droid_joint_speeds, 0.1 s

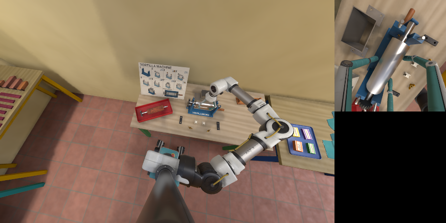R joints 113 43 -117 92 -77 77 37, 559 -190 124, 1 -2 -100, -99 -11 0, 84, tips 0 -48 200, 42 24 200, -43 24 200. Torso joints 320. Base. Camera 83 8 1019, 34 11 -93, 28 -96 -1

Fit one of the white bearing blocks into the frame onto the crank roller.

[0.11, 0.01, 0.06, -0.02, 0.08, 0.14, -0.03, 0.52, 0.000, 0.000, 0.000, 0.000, 0.000, 0.000, 0.000, 0.000, 0.000, 0.000, 0.000, 0.000, 0.00]
